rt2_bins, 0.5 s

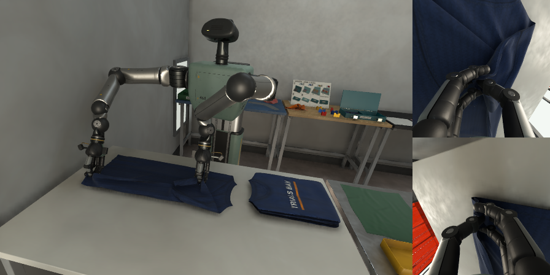R 573 -405 39, 48 12 -87, -84 -21 -49, 0, tips 0 -2 141, 23 -4 141, 0 14 148, -23 -2 143. L 379 61 50, 37 8 -93, 90 21 38, 0, tips 0 0 141, 23 6 141, 0 -15 149, -23 3 142. Base. Camera 1158 408 645, -84 -36 -41, -41 91 6

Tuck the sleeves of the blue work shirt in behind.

0 128 128 127 128 127 128 255 128 128 128 128 128 128 128 128 128 128 128 128 127 127 126 128 128 128 255 128 128 128 128 128 128 128 128 128 128 128 128 128 128 128
